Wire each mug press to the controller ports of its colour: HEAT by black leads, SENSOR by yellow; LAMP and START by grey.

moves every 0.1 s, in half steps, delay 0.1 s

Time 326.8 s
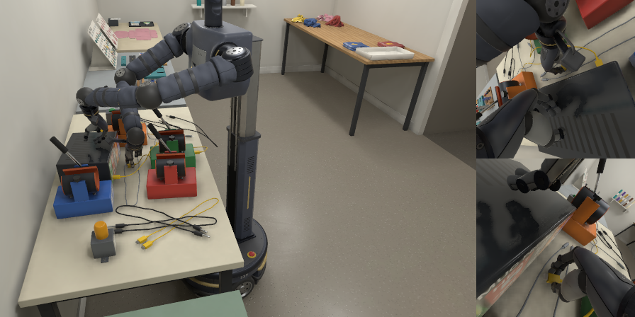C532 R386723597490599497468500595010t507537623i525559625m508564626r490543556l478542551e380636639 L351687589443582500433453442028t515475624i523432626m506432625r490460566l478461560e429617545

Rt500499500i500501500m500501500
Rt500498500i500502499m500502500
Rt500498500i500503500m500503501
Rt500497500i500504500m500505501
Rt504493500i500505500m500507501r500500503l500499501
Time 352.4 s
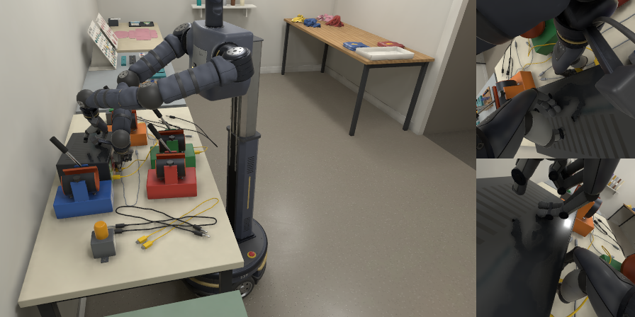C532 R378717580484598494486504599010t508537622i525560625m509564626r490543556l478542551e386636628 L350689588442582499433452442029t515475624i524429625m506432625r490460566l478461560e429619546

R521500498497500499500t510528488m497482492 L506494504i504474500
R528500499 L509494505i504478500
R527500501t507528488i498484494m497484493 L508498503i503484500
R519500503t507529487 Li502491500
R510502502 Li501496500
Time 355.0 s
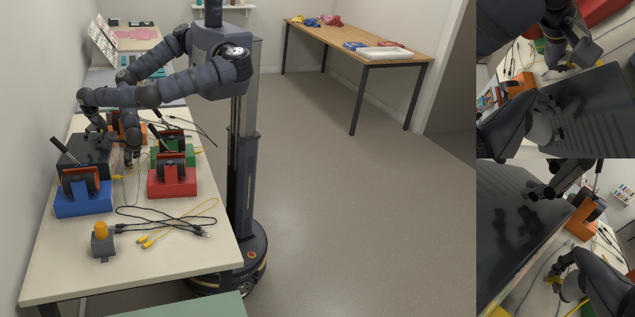C532 R386720591489599494469502595007t505537622i523555624m507564627r490543556l478542551e382637636 L351687589443582500433453442028t515475624i524432626m506432625r490460566l478461560e429618545

R509524507504488498500t505515495i499497499m497488496
R507518501t502501500i500502500m497498499
Rt502498501i500504501m497501500
Rt502497500i500505501m498502499
Rt503497500i500507502m499504499
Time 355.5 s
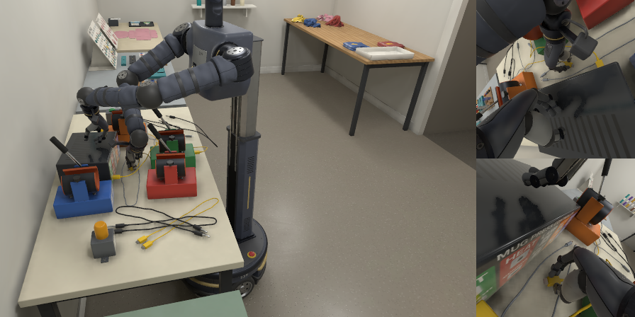C532 R388723593489599496461500592008t502536622i523552622m509566627r490543556l478542551e382638636 L351687589443582500433453442028t515475624i524432626m506432625r490460566l478461560e429618545

Rt505493501i501511503m499505499r500499502l500499501
Rt509492502i501514504m499503499r500499504l500498504
Rt509494502i501514503m498500498l501497504
R504506498499500498500i500506501r500499506l501499505
Rt504499501i500501500m499499500
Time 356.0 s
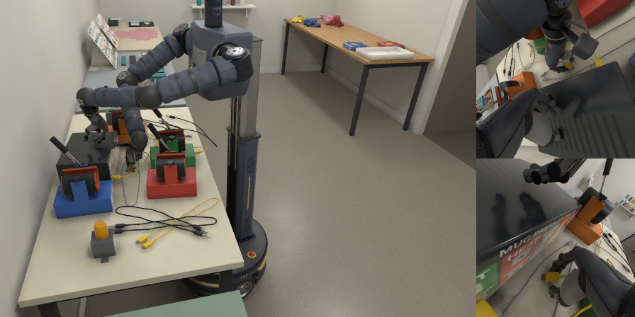C532 R388724593490599496461499592026t511527624i524567625m507570625r490542559l478540554e383638636 L351687589443582500433453442028t515475624i524432626m506432625r490460566l478461560e429618545

Ri500498500r500500504l500500502
Rt502501500i500499500m500500501r500499504l500500503
Rt502511498i499495499m500497500r500499501l500500502
Rt503520494i499491497m500493498r500500498l500500499
Rt502521493i499490497m500491497r500500497l501500497
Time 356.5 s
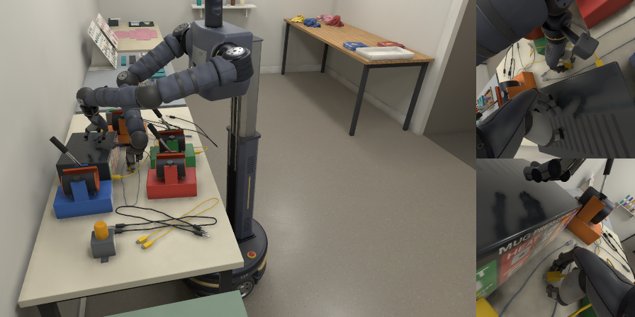C532 R388724593490599496460500592024t515529624i524567625m506569624r490540565l479539559e383639636 L351687589443582500433453442028t515475624i524432626m506432625r490460566l478461560e429617545

Rt501509497i500495499m500495499r500500497l501501497
Rt500500501i500499500m500501501r500500497l501501498
Rt500497501l500500498
Rr500501497l500500498
Ri500499500r499501499
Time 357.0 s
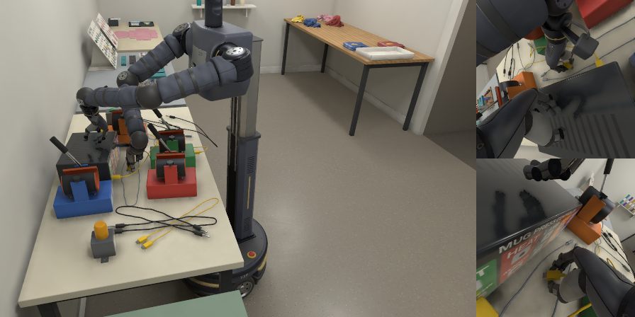C532 R388725593490599496460500592015t515534623i524564625m506565623r490540560l479540555e383639636 L351687589443582500433453442028t515475624i524432626m506432625r490460566l478461560e429618545

Rt500499500r499501500l500500501
R498500501499496498500t500499501i500500501r500500502
R496498502497488493500m500502502r500500503l500500502
R493498503494480487500t500499500l501500502
R493496503495474485500r500500502
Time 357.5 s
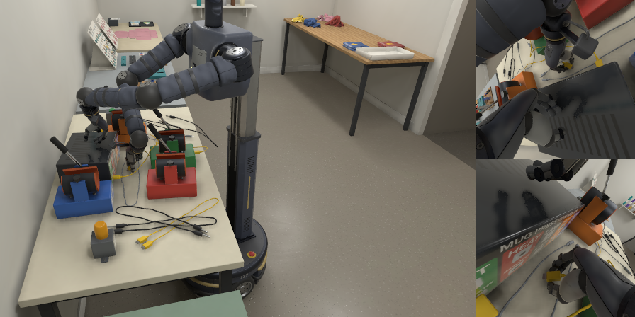C532 R388725593493600495457502590017t515532624i524564625m506566624r490541561l478540555e382638637 L351687588443582500433453442028t515475624i524432626m506432625r490460566l478461560e429618545

R493496503495474485500i500499500l500499502
R494496501497474482500r500500501
R494496501497474484500t500500501r500500501
R494496501497476484500
R494496501498480486500
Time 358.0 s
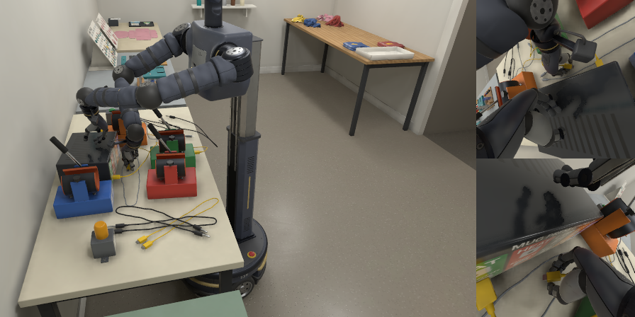C532 R387724594510599492438513577018t515532624i524564626m506567625r490541563l478539558e377634643 L351687589443582500433453442028t515475624i524432626m506432625r490460566l478461560e429618545

R496496500499488494500m500499500
Rt500501500r500500501
R502500499500500500500
Rt501504499i500498499m500498499
Rt501508498i499496499m500496499r500500498l501501499
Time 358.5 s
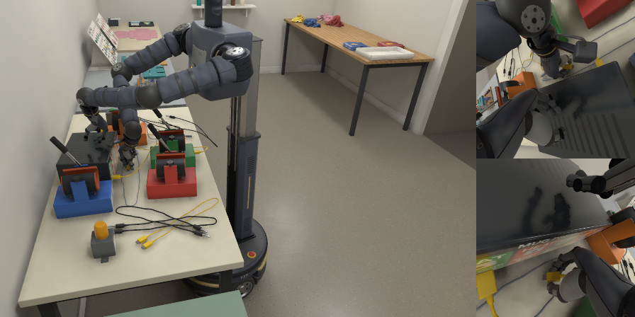C532 R386723594517598492431517570018t515532624i524563626m506566625r490541564l478539558e375632645 L351687589443582500433453442028t515475624i524432626m506432625r490460566l478461560e429618545

Rt501510497i499495498m500495498r500500497l501501497
Rt501511497i499494499m500495499
Rt501513496i499493498m500495498r500500497
Rt502514495i499492498m500495498r500500497l500500498
Rt502514495i499491497m500495498l500501498
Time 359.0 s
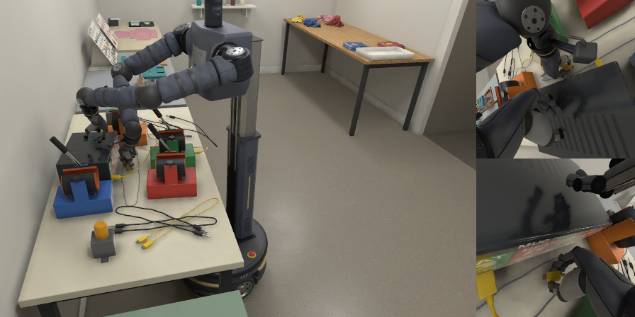C532 R386723594517598492431518571012t514536624i524563625m506562624r490541561l479540555e375632645 L351687589443582500433453442028t515475624i524432626m506432625r490460566l478461560e429618545

Rr500501497l500501498
Rl500501498
Rr500501498l500501498
hold
Rr499501498
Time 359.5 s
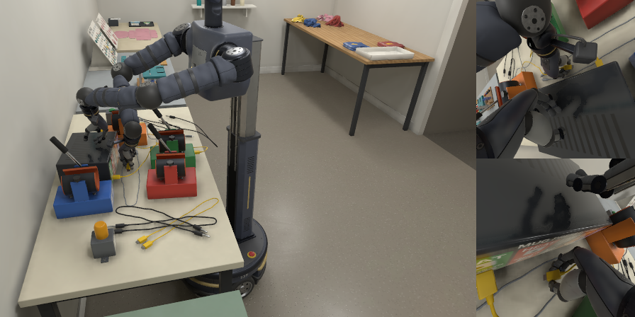C532 R386723594517598492431517571009t513537623i524563625m506559623r490542557l478542551e375632645 L351687589443582500433453442028t515475624i524432626m506432625r490460566l478461560e429618545

hold
R499494503
R500476509
R500458515497500499500
R499444522496502500500
R499438527496502500500
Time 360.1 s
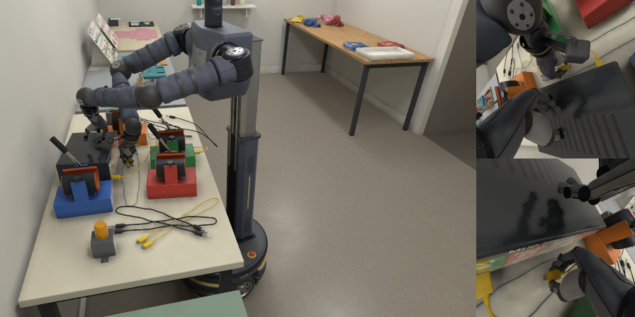C532 R386718595517598491431518570009t513537623i524563625m506559623r490542556l478542551e373629648 L351687588443582500433453442028t515475624i524432626m506432625r490460566l478461560e429618545

R502438530496502500500i498490497r500501500
R504440535497502499500t504515495i498489497m500497499
R506444539497500497500t504518493i498488496m499496498
R506446543495500498500t504519493i498487496m499495498
R507450547t504517493i497487496m500497499
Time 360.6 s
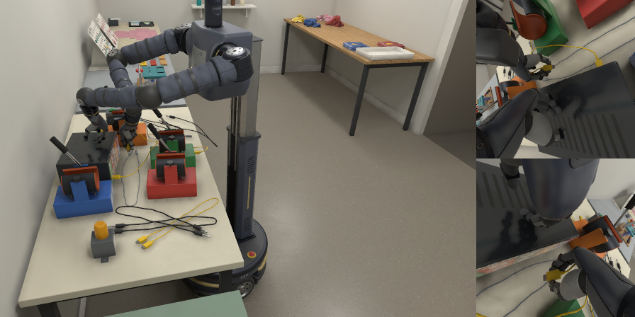C532 R387702604517598487433522571008t513538623i525563625m506558623r490543556l478542551e367620659 L351687588443582500433453442028t515475624i524432626m506432625r490460566l478461560e429618545

R508454549497502499500t504512496i497489497m500499500
R512456552496502500500t504513496
R512458552496502500500t504512496i498489497
R511460550
R506474539497500499500t504513496i498488497
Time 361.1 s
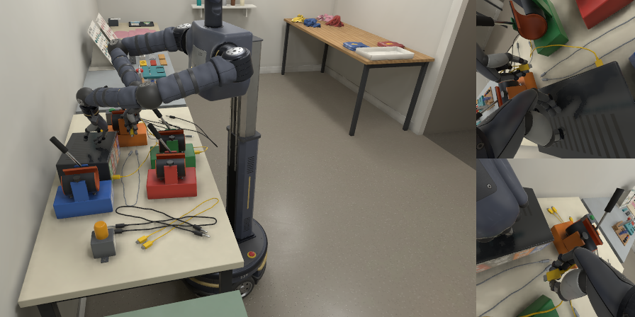C532 R389689617518597482434525570007t512539623i524564626m506557622r490543556l478542551e365613675 L351687589443582500433453442028t515475624i524432626m506432625r490460566l478461560e429618545

R499504513
R493534488
R490548476m500498500
R489552474
R491552474502502504500t504514495i498487496
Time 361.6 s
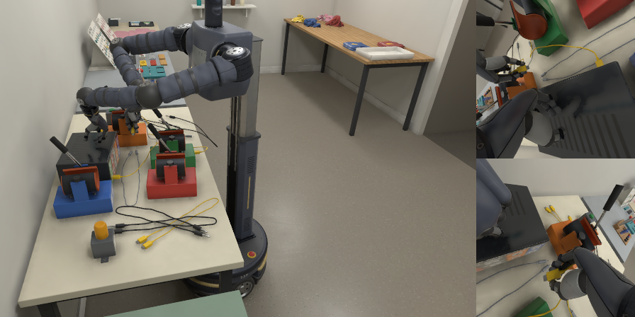C532 R388693619518597481434526570006t512539623i525564626m506557623r490543556l478542551e366615677 L351687588443582500433453442028t515475624i524432626m506432625r490460566l478461560e429618545

R493552473503502507500m500497499
R493550473507502510500t505517494i497486496m500496499
R493548468506502513500m500496498
R494548466506502513500t505514495i497487496m500498499
R496546465507502512500
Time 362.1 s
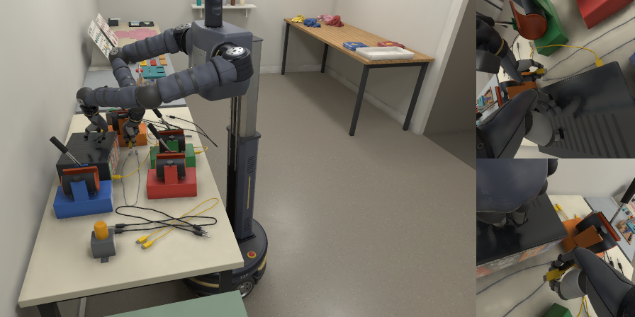C532 R386706612511598485433519572005t512539623i525564626m506556623r490543556l478542551e368622666 L351687589443582500433453442028t515475624i524432626m506432625r490460566l478461560e429618545

R497542462507502512500
R500540459506502513500m500498499
R501538456506502513500
R501536456507502512500
R500530461505502511500
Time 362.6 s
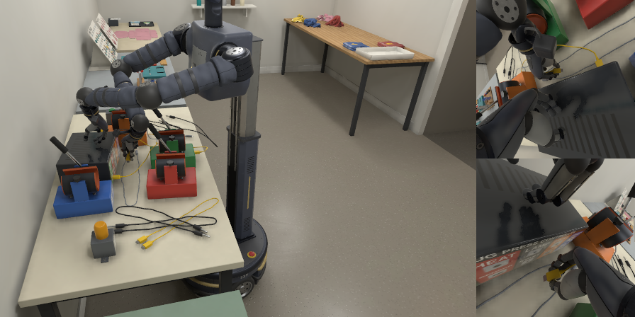C532 R385718602500600491433507574006t512539623i525563626m506556623r490543556l478542551e373631650 L351687589443582500433453442028t515475624i524432626m506432625r490460566l478461560e429618545

R502522469504502509500
R502510484
hold
Rt504509497i497489497m500501501
Rt504508498i497490497m501502501
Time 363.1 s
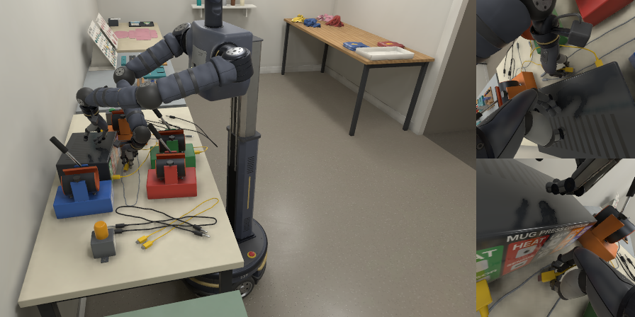C532 R385723595494600495434500575004t511540623i525563626m506554622r490543556l478542551e379635641 L351687588443582500433453442028t515475624i524432626m506432625r490460566l478461560e429618545

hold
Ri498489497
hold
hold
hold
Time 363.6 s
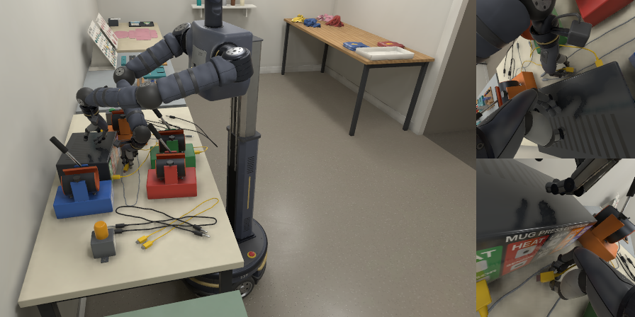C532 R385723595494600494434500575006t511539624i525563626m506556623r490543556l478542551e379635641 L351687589443582500433453442028t515475624i524432626m506432625r490460566l478461560e429618545

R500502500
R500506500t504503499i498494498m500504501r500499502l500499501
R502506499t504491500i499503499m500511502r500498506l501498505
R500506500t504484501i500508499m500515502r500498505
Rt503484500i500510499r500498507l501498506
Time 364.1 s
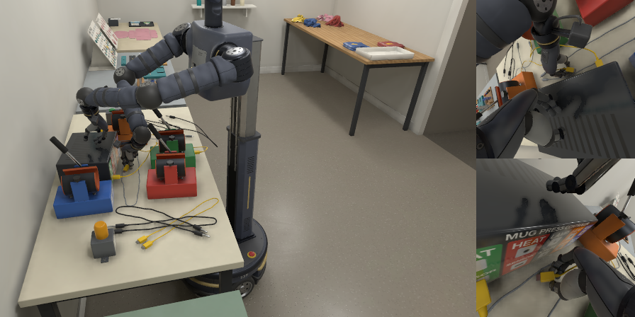C532 R385724595494600495434500575011t512536624i524563626m507561624r490542558l478541553e379636641 L351687589443582500433453442028t515475624i524432626m506432625r490460566l478461560e429618545

Rt501489500i499507500r500499505l500499504
Rt500496500i499503500r500499503l500500503
Rr500500502
hold
hold
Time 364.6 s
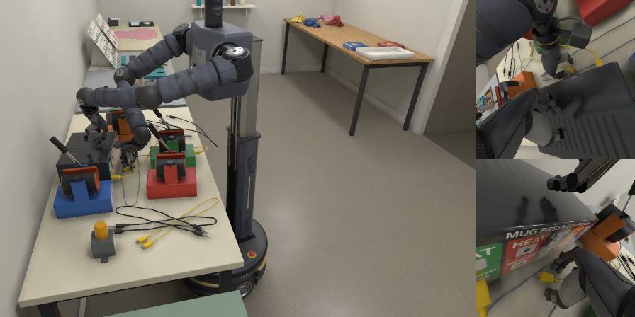C532 R385724595494600495434500575036t515521624i524572625m507572625r490540565l479539559e379636641 L351687589443582500433453442028t515475624i524432626m506432625r490460566l478461560e429618545

hold
Rt500504500i500497500m500496500
Rt500505499i500498499m500498499
Rt501514497i499494499m500494498r500501498l500500498
Rt500502500i500499500m500499500r500501500l501500500
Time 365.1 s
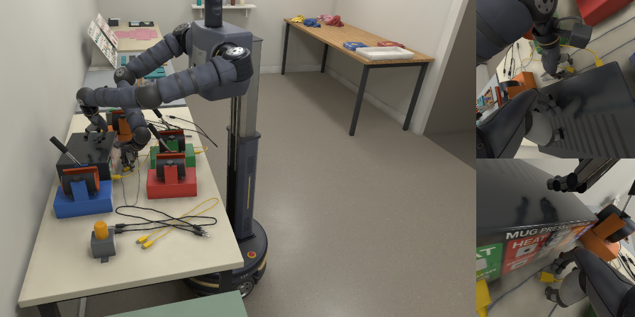C532 R385724595494600494434500575031t515524624i524570625m507570625r490540566l479539559e379636641 L351687589443582500433453442028t515475624i524432626m506432625r490460566l478461560e429618545

Rt501510498i500495499m500494499r500500498l500500499
Rt499496501i501500500m500500501r500500501l500500501
Rt500505499i500497500m500497499r500499500
R499500498500492500500t499494501i500501501m500502501r500500501
R498500494498484501500
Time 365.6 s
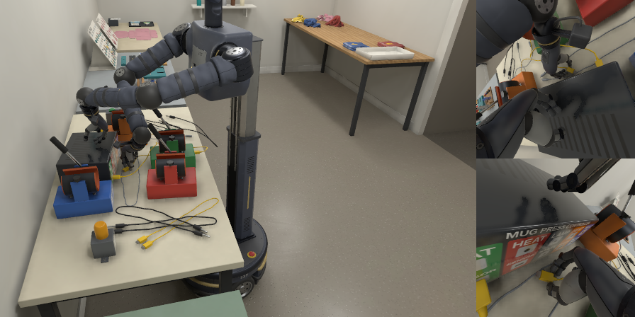C532 R385724595494600494434500575021t516530623i524567625m507566624r490540566l478539559e379636641 L351687589443582500433453442028t515475624i524432626m506432625r490460566l478461560e429618545

R497500493499482503500
R497500493499482503500t500498501
R497500493498484501500
R494500492498488501500t500502500i500497500m500497500
Rt500505500i500496500m500495500
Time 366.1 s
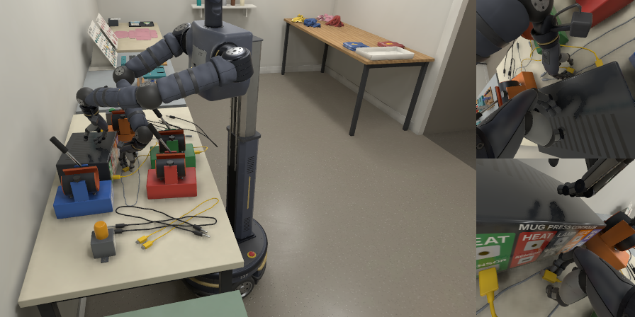C532 R384724593493599492423500564026t515526624i524567625m507567625r490540566l478539559e378634641 L351687589443582500433453442028t515475624i524432626m506432625r490460566l478461560e429618545

R497502499t500505500i500496500
Rt500504500i500495500m500495500
Rt500504500i500495500m500495500
Rt500499500i500495500
Rt501510497i499496498m499497498r500500499
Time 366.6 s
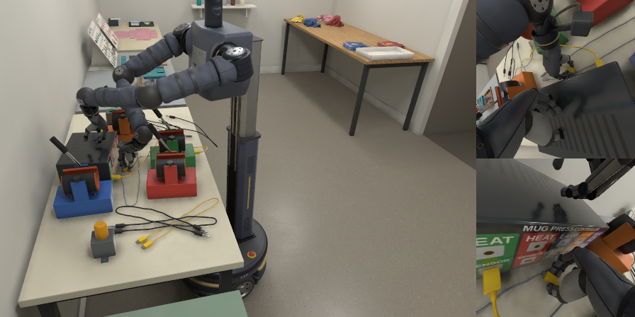C532 R383724593493599492422500562016t515531625i524562626m507561625r490540566l478539559e378634640 L351687589443582500433453442028t515475624i524432626m506432625r490460566l478461560e429618545

Rt502522492i498492496m499493496r500500497l501500498
Rt504533486i498488495m499488494
R500502500t504530487i498487495r500500497l501500497
Rt503528488i498486495r500500497
Rm499487494l501500498
